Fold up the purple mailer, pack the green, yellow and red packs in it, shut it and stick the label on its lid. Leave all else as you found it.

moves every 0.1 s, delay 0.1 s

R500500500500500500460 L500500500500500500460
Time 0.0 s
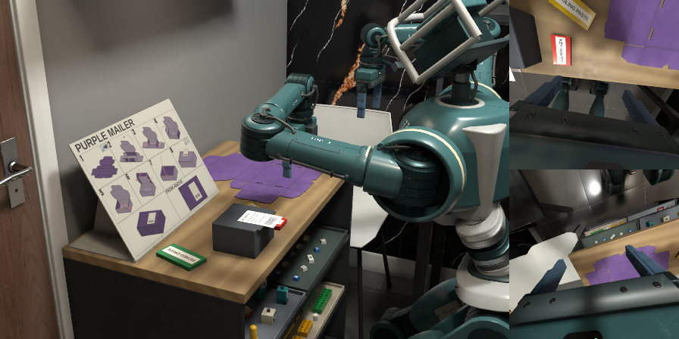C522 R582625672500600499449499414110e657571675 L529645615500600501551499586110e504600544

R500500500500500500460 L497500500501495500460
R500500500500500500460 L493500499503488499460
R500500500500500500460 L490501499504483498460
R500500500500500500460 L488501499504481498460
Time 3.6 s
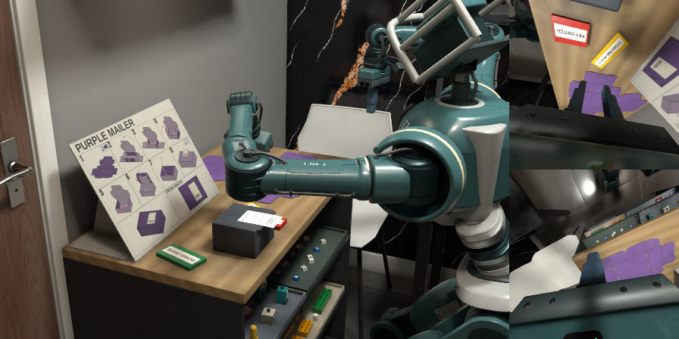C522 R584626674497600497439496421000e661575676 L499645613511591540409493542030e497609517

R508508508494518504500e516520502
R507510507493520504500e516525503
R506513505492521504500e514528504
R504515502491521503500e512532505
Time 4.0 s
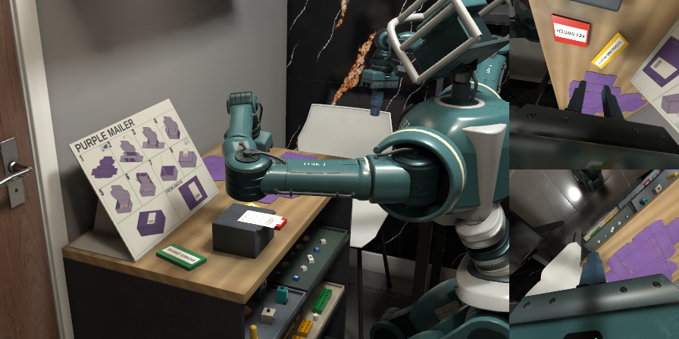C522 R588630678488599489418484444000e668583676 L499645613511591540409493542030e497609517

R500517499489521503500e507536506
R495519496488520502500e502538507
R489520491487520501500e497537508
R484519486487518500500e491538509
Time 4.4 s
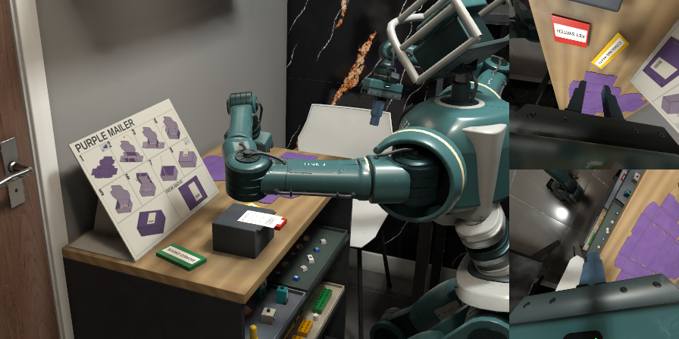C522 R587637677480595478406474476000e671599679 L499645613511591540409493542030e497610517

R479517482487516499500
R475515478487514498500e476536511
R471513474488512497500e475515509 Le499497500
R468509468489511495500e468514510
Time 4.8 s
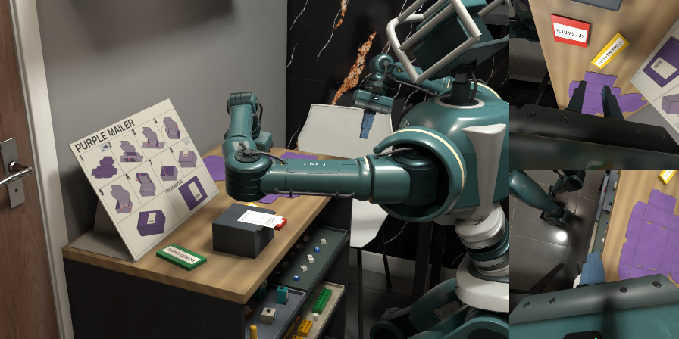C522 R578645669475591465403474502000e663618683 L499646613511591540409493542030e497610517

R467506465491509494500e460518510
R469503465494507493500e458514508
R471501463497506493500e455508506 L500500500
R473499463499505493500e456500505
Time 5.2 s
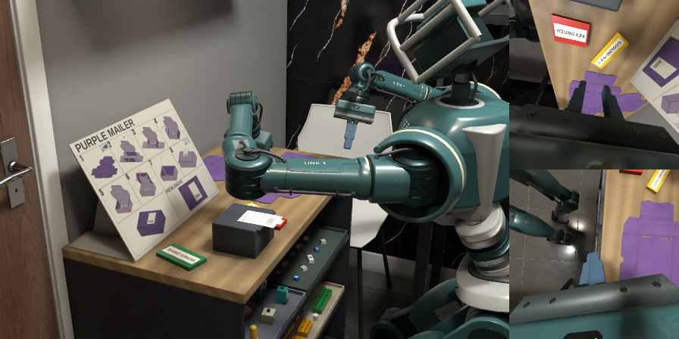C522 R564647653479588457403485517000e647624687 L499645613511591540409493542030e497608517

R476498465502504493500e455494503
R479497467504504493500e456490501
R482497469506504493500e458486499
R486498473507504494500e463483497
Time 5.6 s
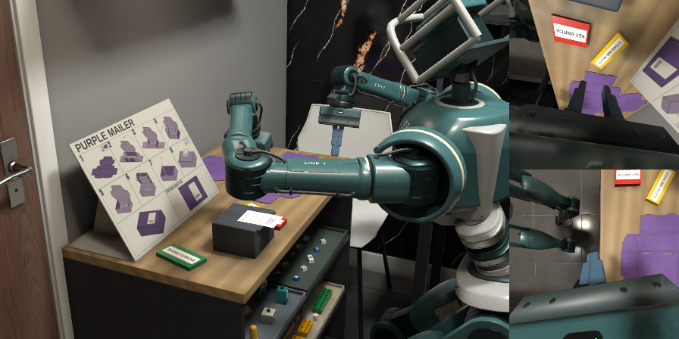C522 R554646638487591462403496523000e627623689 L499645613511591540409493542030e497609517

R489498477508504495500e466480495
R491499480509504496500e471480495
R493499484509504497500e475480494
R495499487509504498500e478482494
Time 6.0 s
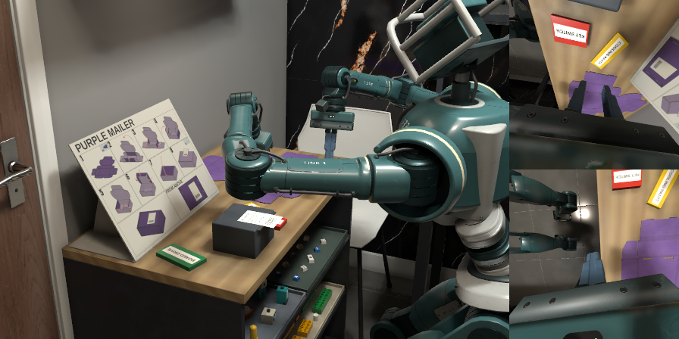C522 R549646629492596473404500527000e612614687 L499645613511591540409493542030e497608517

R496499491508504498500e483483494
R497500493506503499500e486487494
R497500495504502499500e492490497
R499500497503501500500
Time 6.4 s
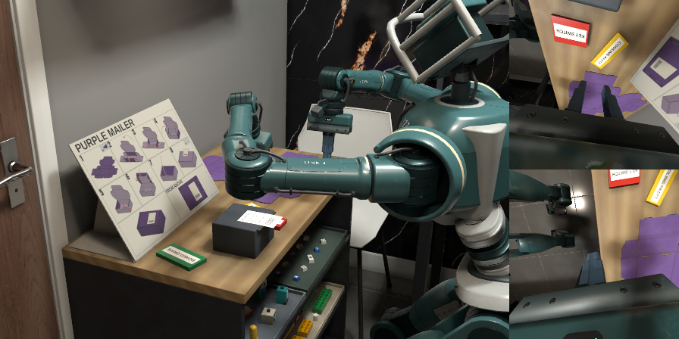C522 R547645625494599484405499533000e603607684 L499645613511591540409493542030e497608517

R499500499502501500500
hold
hold
hold
B501498500
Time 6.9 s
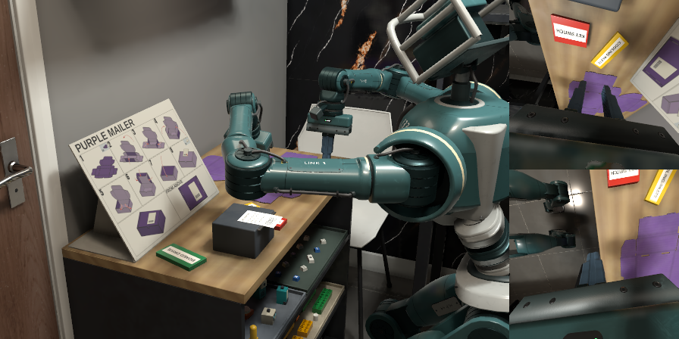C522 R547645624494599488406499534000e602605683 L499645613511591540409493542030e497609517

B503493500
B504488500
B506483500
B508479501
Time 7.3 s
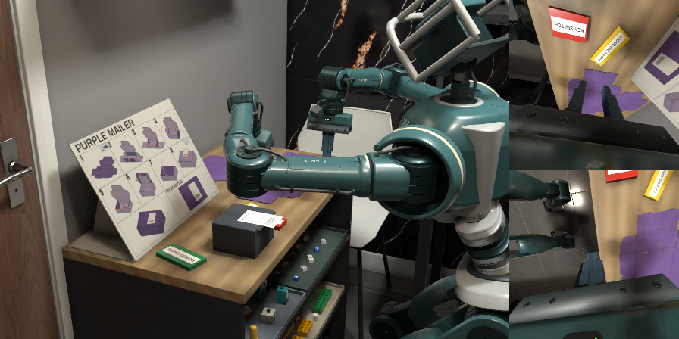C522 R547646626494599488406499534000e602605686 L500645616511591540409493542030e498609519

B510474501
B511471501
B512468501
B513466501
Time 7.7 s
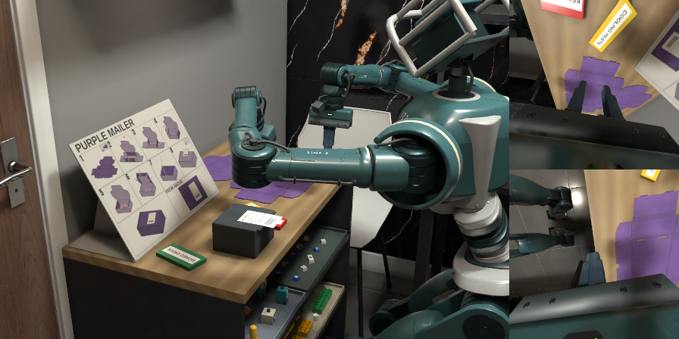C522 R550645639494599488406499534000e604605697 L502645628511591540409493541030e500609530

B514465501
B514463501
B514464500
B514464500
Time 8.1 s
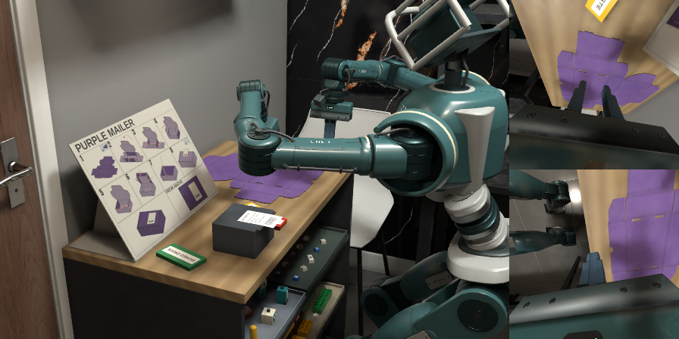C522 R552646654494599487406499533000e606605713 L504645642511591540409493541030e502609546

B513465501
B512467501
B512470501
B510474501
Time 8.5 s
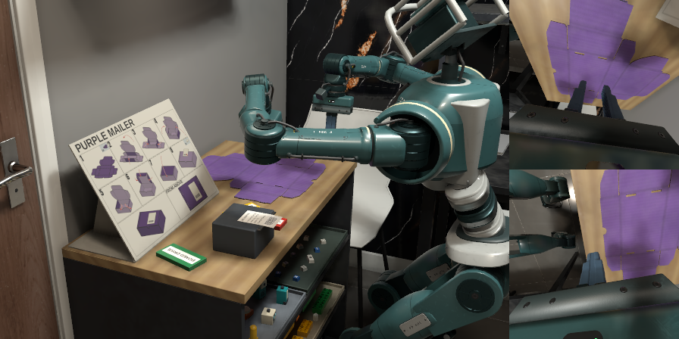C522 R554646670494599487406499533000e609605729 L507645658511591540409493541030e505609562

B509477501
B507481500
B505486500
B503492500
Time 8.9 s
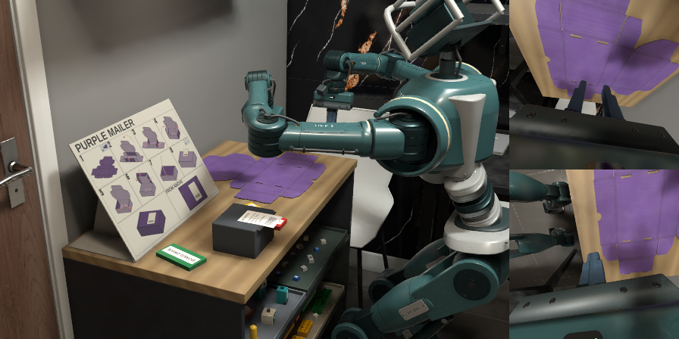C522 R556646680494599487406499533000e610605740 L509645669511591540409493541030e507609573

B502497500
hold
hold
hold
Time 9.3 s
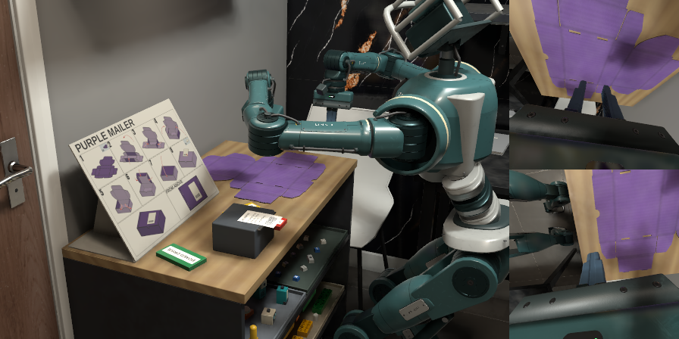C522 R556646683494599487406499533000e611605743 L509645671511591540409493541030e507609575

hold
hold
R498513493501501499500 L501513509502500498500
R495527486502503499500 L503526519504500496500
R493536482502504499500 L504535524505501494500
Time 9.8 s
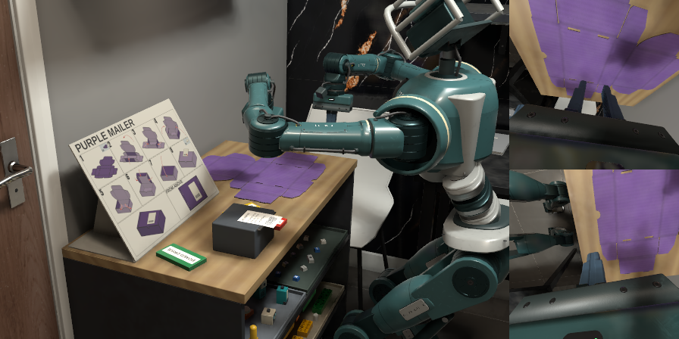C522 R556649681495599489406499534000e609606742 L509649674513590541409494541030e507610576

R493538481502504499500 L504536525506501494500
R493538481503504498500 L504537525506500494500
R494536483503504499500 L504535523505500495500
R496531489 L503530516504501497500
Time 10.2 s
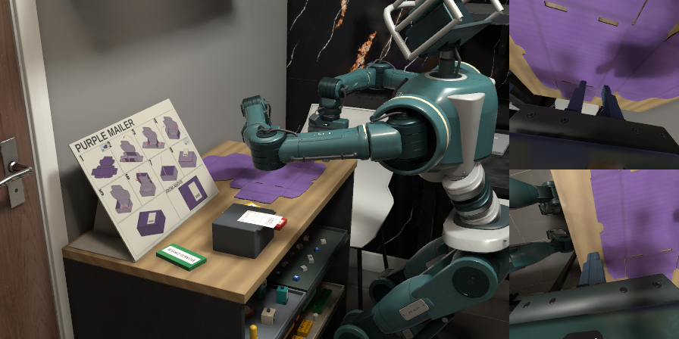C522 R553666672497600493408500540000e600613737 L511665685521585548409499541030e509620582

R497526495500501500500 L502526509502500498500
R498520498 L500521504501500499500
R499516500 L500517501
R500509500 L500513499
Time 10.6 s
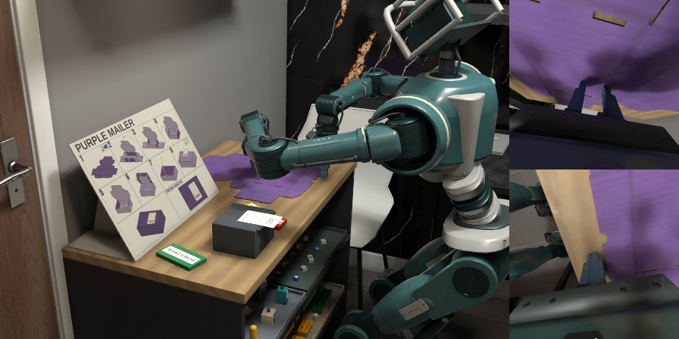C522 R552676670497600494409500542000e597619734 L511673688524583551409500542029e510627586

R499504501
L500513499
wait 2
R496503503 L501515499
R493503506 L502516498
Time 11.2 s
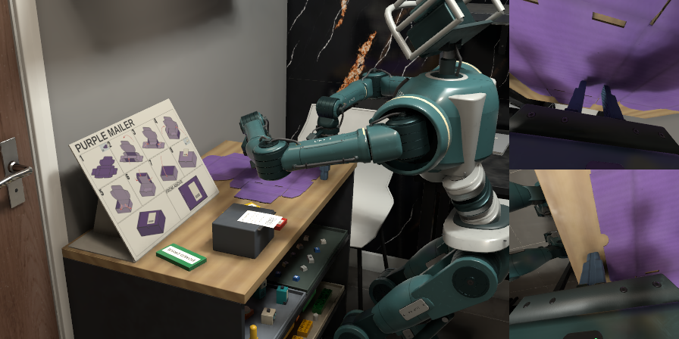C522 R552677670497600494409500542000e597620734 L511673688524582552409499542029e510628586

R490502508500501500500
R490501508
R493501506
R495501504
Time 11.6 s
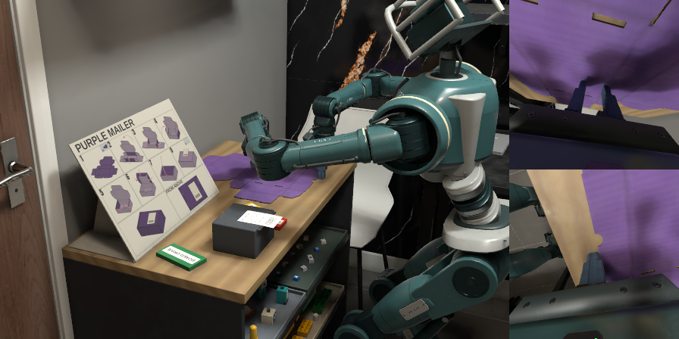C522 R550677672498600493409501542000e597620734 L511673688523582553409499542029e510628585

hold
hold
R496498503
R496494504
R495491504
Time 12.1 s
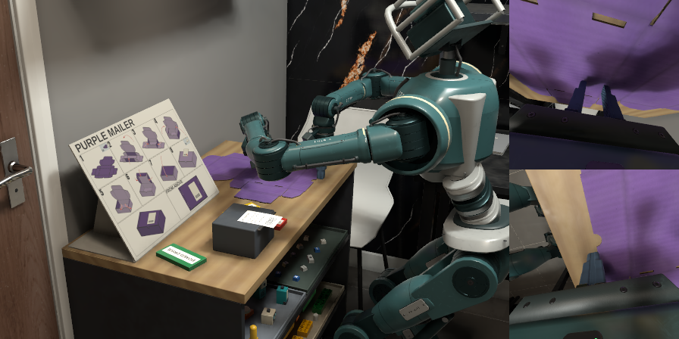C522 R549677672498600493409501542000e597620734 L511673688523582553409499542029e510628585

R494489504
R493488505
R493488504
R500496501
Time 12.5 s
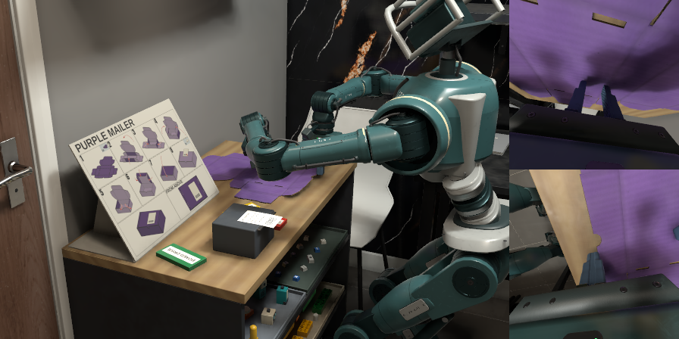C522 R549673672499600493409502542000e597618734 L511673689523582553409499542029e510628585

R507507497 L503516498
R507515497
R502516500
R495509503
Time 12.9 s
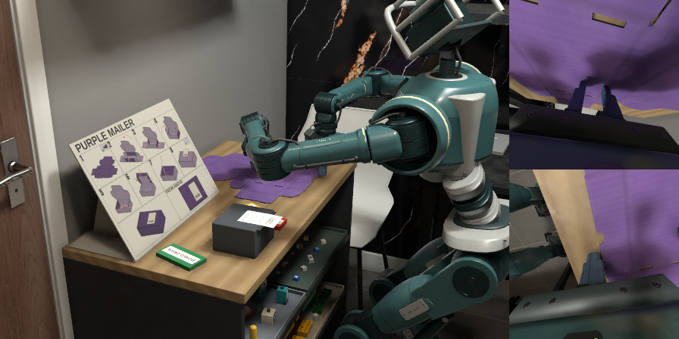C522 R551675671497600494409500542000e598619735 L511673689523582553409499542029e510628585

R492502504
R492498504
R495494503500500501500
R494491503496500503500e506494505
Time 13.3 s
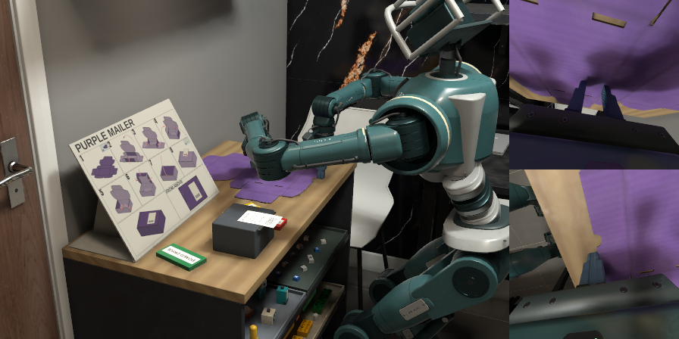C522 R549677672498600493409501542000e597620734 L511673689523582553409499542029e510628585

R494490503491500505500
R492490503489501506500
R492490504488501507500
R491490504486500508500
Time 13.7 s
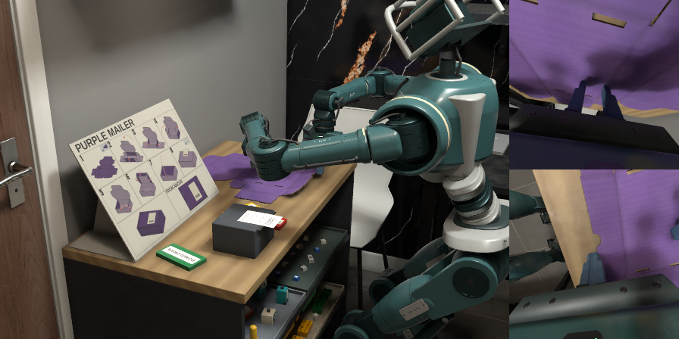C522 R548673672493598483409501542000e602619738 L511673689523582553409499542029e510628585

R490490505484500508500
R488491507484500508500
R485491510486501508500
R480492515490501506500
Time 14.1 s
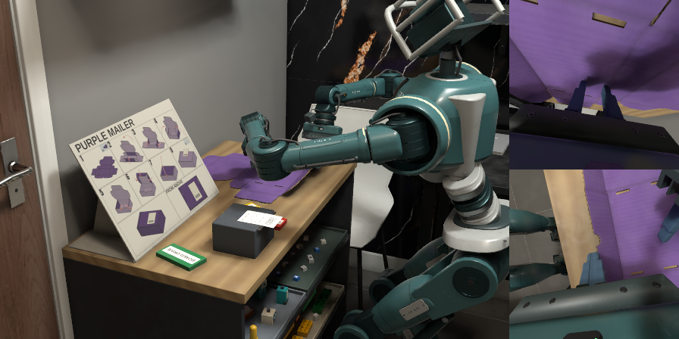C522 R546669674484591461409502541000e612623742 L511673689523582553409499542029e510628585

R476494518494501504500
R475499519
R477502515
R478506513
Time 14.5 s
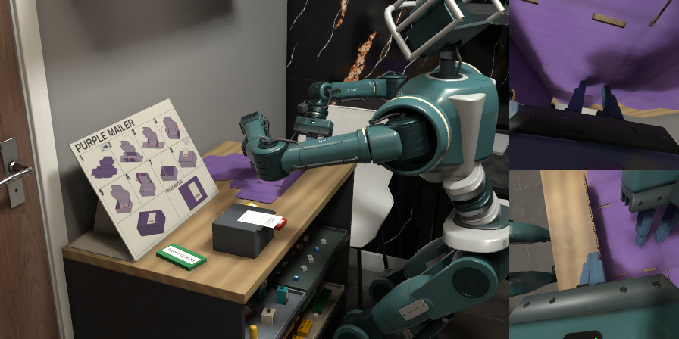C522 R538665679478585451409501542000e614625743 L511673689523582553409499541029e510628585

R478509513
R482511511
R487512507
R488514506
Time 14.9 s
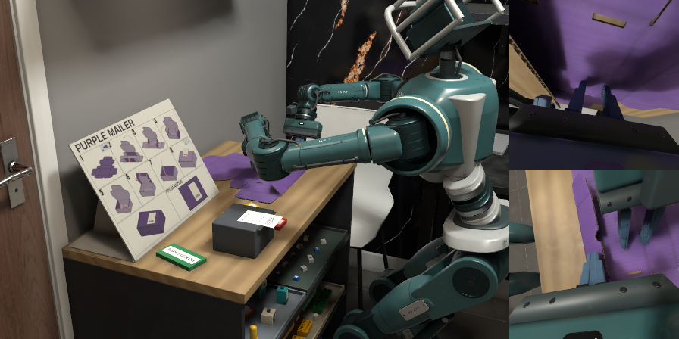C522 R531668682479585451409502541000e610626741 L511673689523582553409499541029e510628585

R488518506
R488520505
R488521504
R489520504
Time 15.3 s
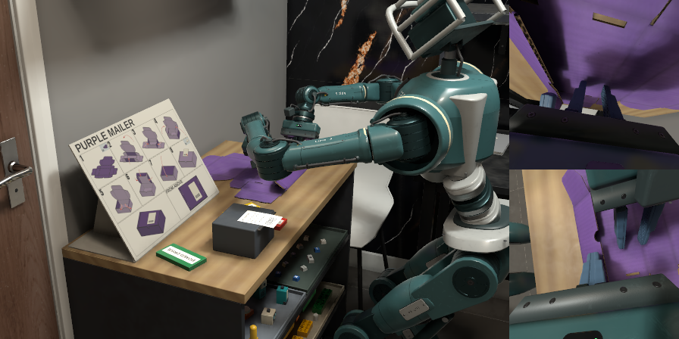C522 R529670683479584451409501541000e609627740 L511673689522582553409498541029e510628585

R497503501500500499510 L497503501500500499500
R497502501500500499505
L498504501
hold
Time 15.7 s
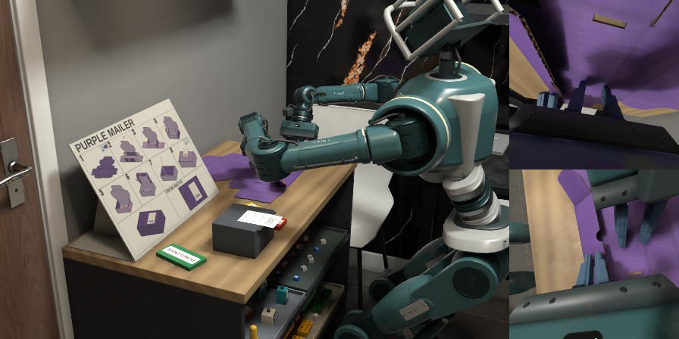C522 R529670683481585450409503541007e608627740 L510673689523581554409499541030e510628585

R501505499500500500500
hold
hold
hold
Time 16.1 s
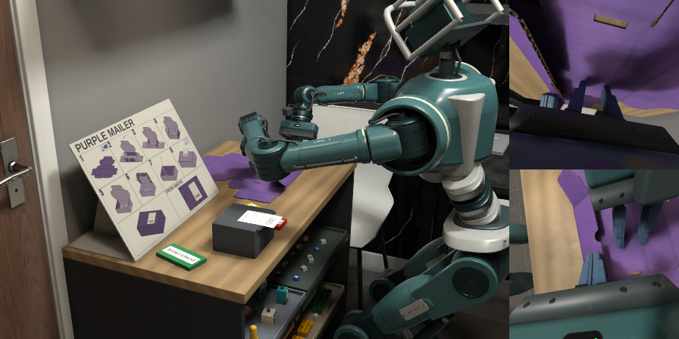C522 R528670684479584451409501541000e608627740 L510673689523581553409499541029e510628585

hold
hold
hold
hold
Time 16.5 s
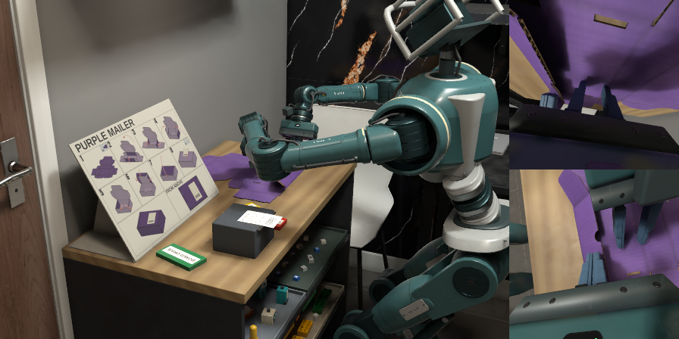C522 R528670684479584451409501541000e609627740 L510673689523581553409499541029e510628585

R500501499500499500500 L501507500
R499497500501498500500 L501510500
R497496501 L502514500499500500500
R494498502 L502517500
